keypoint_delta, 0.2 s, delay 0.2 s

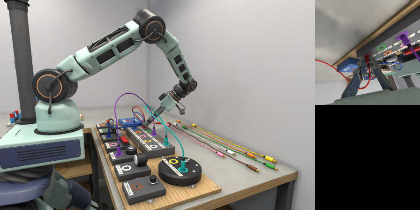R -48 249 911, -70 72 7, -10 0 -99, 13. Base. Camera 309, 0 17 99, 100 -1 0

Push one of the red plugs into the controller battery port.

R500499500501500514499500486
